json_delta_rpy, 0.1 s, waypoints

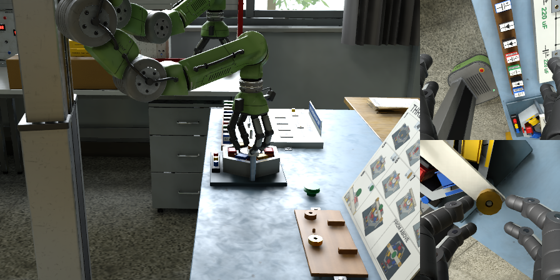R 388 -75 119, 0 0 -100, 56 -83 0, 35, tips 18 -26 147, 18 26 147, -18 25 146, -18 -25 147. L 390 442 241, 0 0 -100, 88 -48 0, 126, tips 18 74 147, 18 -74 147, -18 -74 147, -18 74 147. Base. Camera 66 -1301 574, 16 93 -33, 98 -17 0

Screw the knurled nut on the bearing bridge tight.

{"right": {"position": {"x": 1.3, "y": -2.1, "z": -0.5}, "rotation": {"roll": 0.0, "pitch": 0.1, "yaw": 8.5}, "thumb": {"thumb_x": 0.0, "thumb_y": 0.3, "thumb_z": 0.2}, "index": {"index_x": 0.0, "index_y": -0.3, "index_z": 0.0}, "middle": {"middle_x": 0.0, "middle_y": -0.9, "middle_z": 0.3}, "ring": {"ring_x": 0.0, "ring_y": -0.1, "ring_z": 0.0}}, "left": {"position": {"x": 0.2, "y": -0.6, "z": -0.1}, "rotation": {"roll": 0.1, "pitch": 0.0, "yaw": 0.0}}, "base": {"forward": 0.1, "left": -0.9, "turn_left": 0.0}}
